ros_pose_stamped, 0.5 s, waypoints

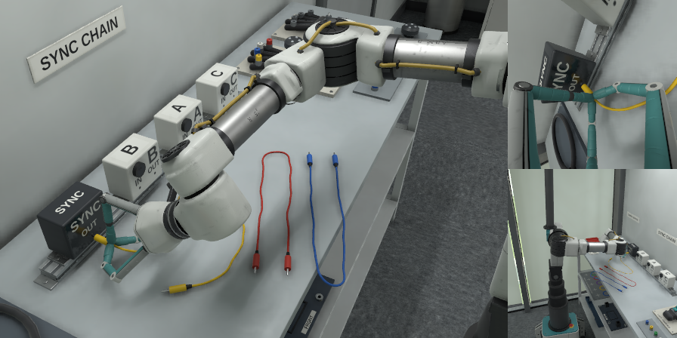R 646 223 31, 77 15 -61, -63 4 -78, 0, tips 0 -3 164, 8 3 168, -7 3 167. Base. Camera 90 590 714, 42 -64 -64, -83 -55 0
pose: {position: {x: 0.6460, y: 0.2234, z: 0.0309}, orientation: {x: -0.645, y: 0.626, z: -0.250, w: 0.362}}
gripper: {position: 0.0004}
thumb: {thumb_x: 0.0000, thumb_y: -0.0034, thumb_z: 0.1639}
index: {index_x: 0.0079, index_y: 0.0031, index_z: 0.1675}
middle: {middle_x: -0.0074, middle_y: 0.0032, middle_z: 0.1673}
base: {forward: 0.0000, left: 0.0000, turn_left: 0.000}

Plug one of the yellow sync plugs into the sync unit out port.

pose: {position: {x: 0.6561, y: 0.2232, z: 0.0316}, orientation: {x: -0.644, y: 0.626, z: -0.250, w: 0.362}}
gripper: {position: 0.0000}
thumb: {thumb_x: 0.0000, thumb_y: -0.0022, thumb_z: 0.1632}
index: {index_x: -0.0010, index_y: -0.0004, index_z: 0.1623}
middle: {middle_x: 0.0004, middle_y: 0.0001, middle_z: 0.1634}
base: {forward: 0.0000, left: -0.0002, turn_left: 0.000}
